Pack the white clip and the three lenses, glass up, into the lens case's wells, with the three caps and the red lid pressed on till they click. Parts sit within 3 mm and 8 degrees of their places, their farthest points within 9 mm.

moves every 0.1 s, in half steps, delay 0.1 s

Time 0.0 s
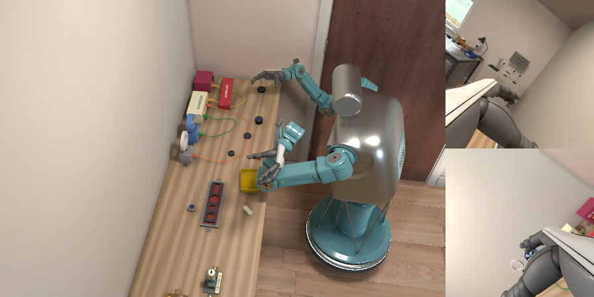C550 R536862652463484409407502538096t515488623i521606624m504606625e624924675 L518826498406515468469504595096t515512623i521394624m504394625e533889533

hold
R500496500 L502496500
R502484500e507482507 L502486500e507490519
R504472497e514466510 L504474497e517480530
R504460499500500502500e515452508 L506462497500500502500e522472527
R502454500e511446508 L504454499e522462523
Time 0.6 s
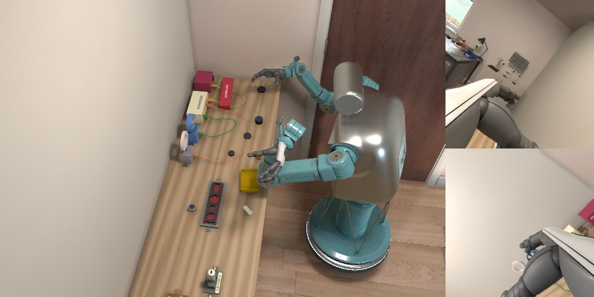C550 R537856652463484409407501538096t515488623i521606624m504606625e626918676 L519821498406515469469503595096t515512623i521394624m504394625e535885538

R500446500e507442509 L500446500e520450523
R502450500e507444505 L500450500e519456519
R500458500e508450501 L500458500e522462513
R500462500e508452499 L500462500e522466509
R500458500e508450499 L500460500e520464509
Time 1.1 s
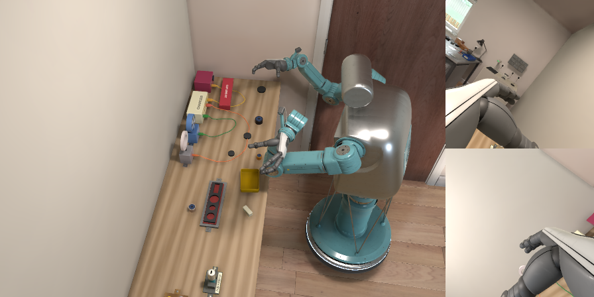C550 R537843652463484409407501537096t515488623i521606624m504606625e628903677 L519808498406515468469503595096t515512623i521394624m504394625e541873542

R500458500e508450499 L500458500e520462509
R500462500e508452497 L500460500e520464509
R498462500e508452497 L498462500e520464509
R498460500e506452497 L498460500e520462509
R500460500e508452497 L498462502e520462509
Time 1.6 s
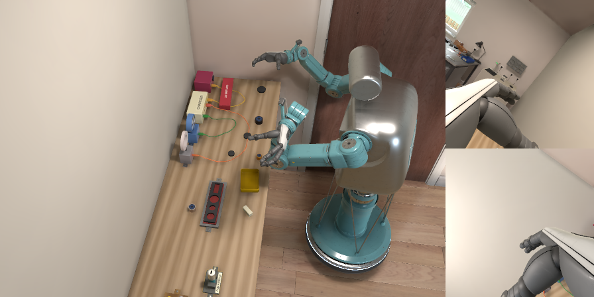C550 R537830652463484409407501538096t515488623i521606624m504606625e630890677 L519796498406515469469503595096t515512623i521394624m504394625e546863544

R500462500e508452497 L500460502e520462509
R498460500e506450499 L500458500e518458509
R498462500e506452497 L498460500e518462509
R498462502e506454497 L496462501e520462511
R498468500e507456495 L498466500500500498500e522466513
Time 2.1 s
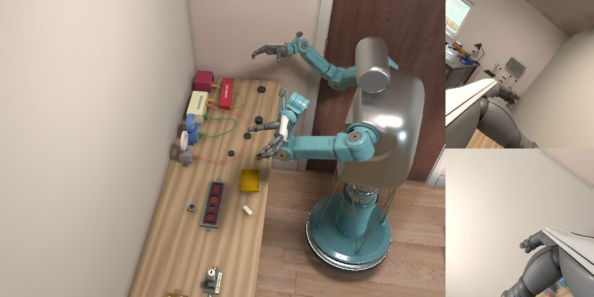C550 R537821652463484409407501538096t515488623i521606624m504606625e632877676 L519786498406515468469503595096t515512623i521394624m504394625e551853547

R498478500500500498500e509460495 L498476502e524474512
R498488500e508476497 L498488502e519486515
R498498500 L496498501e508496513
hold
hold
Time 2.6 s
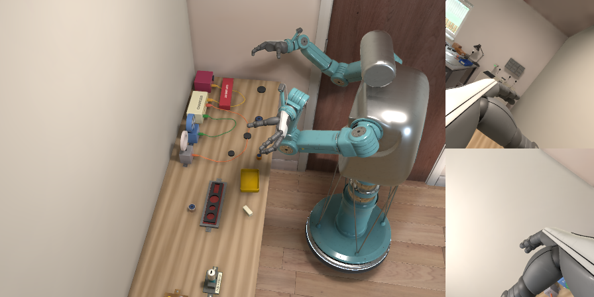C550 R536819652463484409407502537096t515488623i521606624m504606625e633872675 L518783498406515468469504595096t515512623i521394624m504394625e555849550

hold
hold
B501502503
B506507513
B511515526
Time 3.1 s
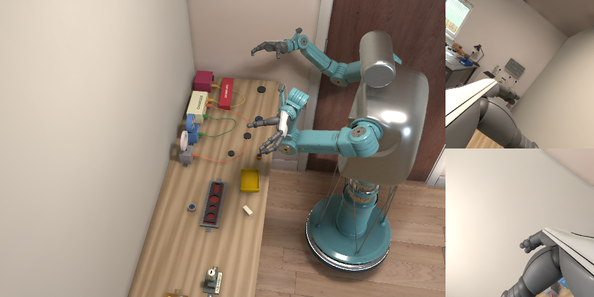C550 R533818648465484408406502535096t515488623i521606624m504606625e630872674 L518782494407515466466504594096t515512623i521394624m504394625e554849548

R495500497 B517524539
B521531550
L498502496 B525537560
B527541567
B529544571
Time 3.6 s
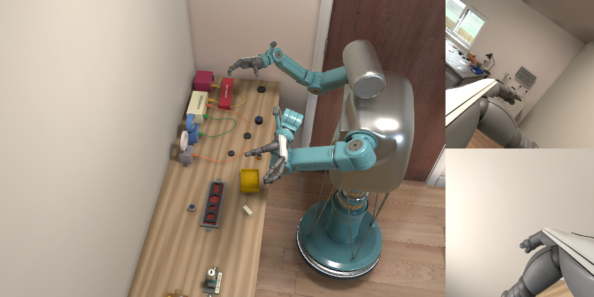C550 R503818611484484403401502516096t515488623i521606624m504606625e592872654 L519783457415515449449504586096t515512623i521394624m504394625e543849515

B529545572
B529544571
B527541568
B524537561
B521531552
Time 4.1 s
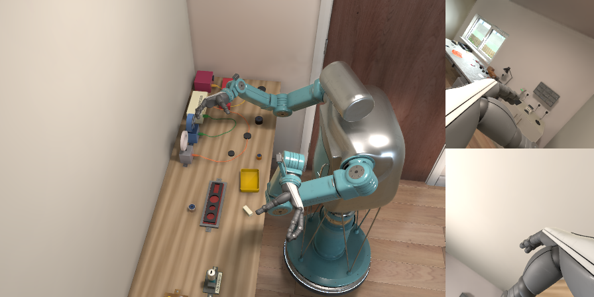C550 R475818551510484402401502490096t515488623i521606624m504606625e550872617 L531783407432516428428504569096t515512623i521394624m504394625e539849470

B517525542
B513518530
B507509516
hold
hold
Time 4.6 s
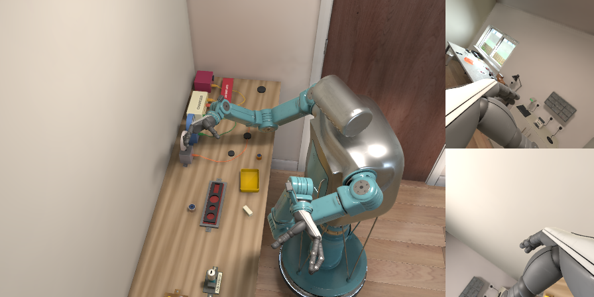C550 R469818528519484403402502480096t515488623i521606624m504606625e537872601 L539783390439515422421504562096t515512623i521394624m504394625e541849453

hold
hold
hold
hold
hold
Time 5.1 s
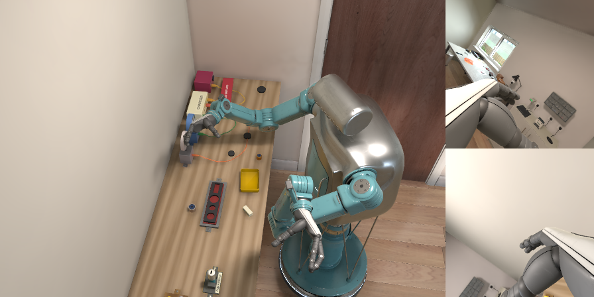C550 R469818529519484403402502480096t515488623i521606624m504606625e537872602 L539783391439515422422504562096t515512623i521394624m504394625e541849454

hold
hold
Ri499500500m500495500
Ri497500500m500471496
Ri495500500m501446477
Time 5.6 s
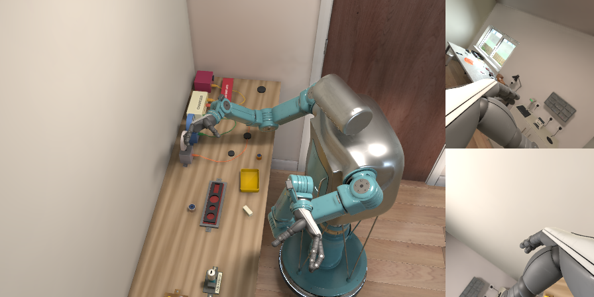C550 R469818529519484403402502480094t515488623i519606624m504588624e537872602 L539783390439515422422504562096t515512623i521394624m504394625e541849454

Ri495500500m502447460
Rm502467455
hold
hold
Rm500500496
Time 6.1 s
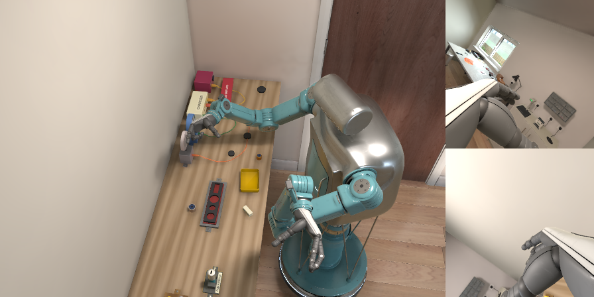C550 R469818529519484403402502480072t515488623i515605624m506544576e537872602 L539783390439515422422504562096t515512623i521394624m504394625e541849454

hold
Rm500500499
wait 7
R505514494505498502500t500501500i500495501
R513528486514496504500t500506502i500488502
R521544479523496508500t500511501i500484498
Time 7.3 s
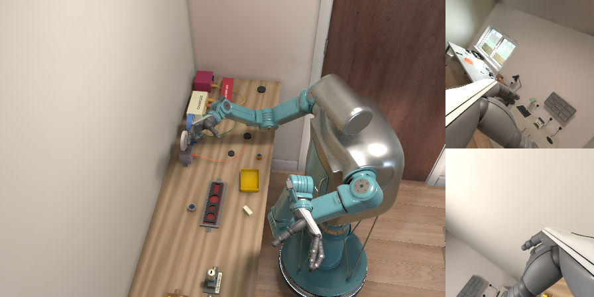C550 R471821528521489403402501479068t515489623i515600625m506544574e537872602 L539783390439515422422504562096t515512623i521394624m504394625e541849454

R527556475528494511500t500514500i500486494
R531566470532492512500t500512498i500488487
R533570471534492513500t500509494i501489485
R532572473534492513500t500510487i501490489
R534572474534492513500t500511485i501490495
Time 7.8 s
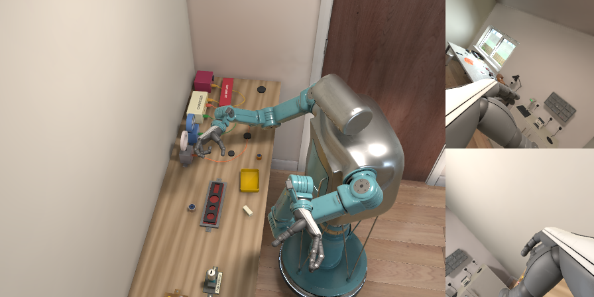C550 R479840520526519406404497473037t516508619i516577609m506544574e540873606 L539783390439515422422504562096t515512623i521394624m504394625e541849454

R536574475533492515500t501511488i501491499
R537574477533492515500t501511493i501495499
R538574480535490514500t501509497i500496499
R537574482535490514500t500501499i501497499
R536574484533490515500t500502499i501492498m500500498
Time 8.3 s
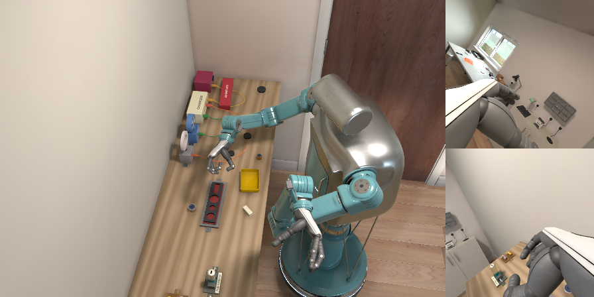C550 R489861515529551419407494463018t517523606i517568607m506544574e542874609 L539783390439515422421504562096t515512623i521394624m504394625e541849454

R538574484533490515500t500500501i500499500m499500500
R540574485533490515500t500504500m500500501
R539574487533490515500t500501500i500501501m500500501
R538574489533490515500t501506498i501495498m500500498
R539576491533490515500t500501500i500500501m500500499
